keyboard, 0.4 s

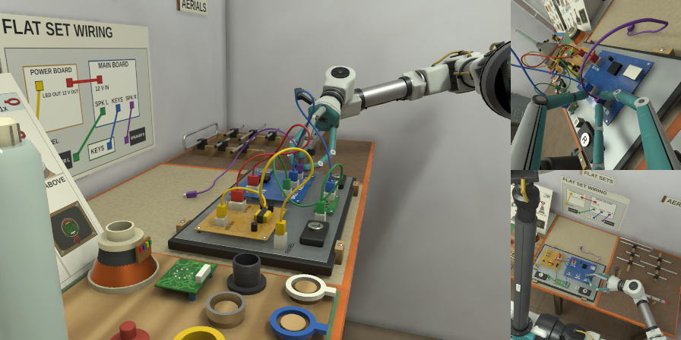R 104 234 845, -40 50 -77, 8 85 52, 20, tips 0 -21 201, 13 7 202, -8 12 200. Base. Camera 1042, 0 29 96, 100 -1 0

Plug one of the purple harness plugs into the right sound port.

> z11 thumb 0 1 0 index 11 6 1 middle -8 2 2
